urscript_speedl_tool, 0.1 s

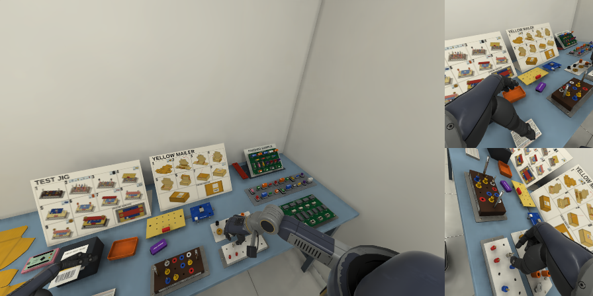R 46 643 319, 0 100 0, -89 0 46, 10, tips 15 29 124, 16 64 126, 6 44 74, -10 40 66, -22 39 60. L -415 566 161, 53 83 19, 6 19 -98, 96, tips 15 12 123, 21 -106 124, 4 -106 125, -13 -107 122, -28 -104 102. Base. Camera 714, 0 53 85, 100 0 0

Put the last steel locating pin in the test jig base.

speedl(in_tool([0.002, 0.002, 0.042, 0.00, 0.00, 0.00]), a=5) # right
rq_move(228) # right
set_thumb([0.000, 0.000, 0.000]) # right
set_index([0.000, 0.000, 0.000]) # right
set_middle([0.000, 0.000, 0.000]) # right
set_ring([0.000, 0.000, 0.000]) # right
set_little([0.000, 0.000, 0.000]) # right
speedl(in_tool([0.000, 0.000, 0.000, 0.00, 0.00, 0.00]), a=5) # left
rq_move(0) # left
set_thumb([0.000, 0.000, 0.000]) # left
set_index([0.000, 0.000, 0.000]) # left
set_middle([0.000, 0.000, 0.000]) # left
set_ring([0.000, 0.000, 0.000]) # left
set_little([0.000, 0.000, 0.000]) # left
set_base([0.000, 0.000, 0.00])
